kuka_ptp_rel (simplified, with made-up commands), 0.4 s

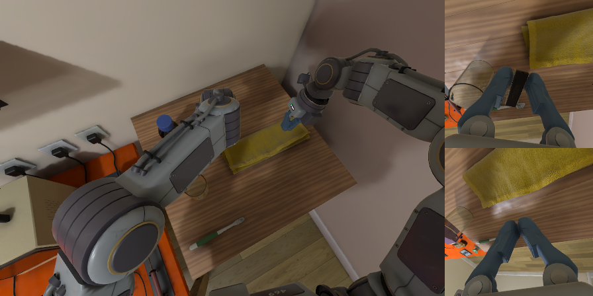R joints 143 12 -7 90 -20 -59 4, 432 -245 314, -9 29 -95, -1 -96 -29, 0. L joints 127 -23 40 60 41 -59 -6, 432 -48 293, 0 0 -100, -19 -98 0, 15. Torso joints 528. Base. Camera 216 -12 786, 37 -8 -93, -20 -98 0

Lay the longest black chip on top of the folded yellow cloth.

R: PTP_REL {A1 0.03, A2 -0.01, A3 -0.01, A4 0.10, A5 0.00, A6 0.05, A7 -0.01}
L: PTP_REL {A1 0.03, A2 0.05, A3 0.07, A4 0.14, A5 0.03, A6 0.08, A7 0.02}
L: GRIP(12.9)
SET_base({forward 16.4, left -72.7, turn_left -1.08})
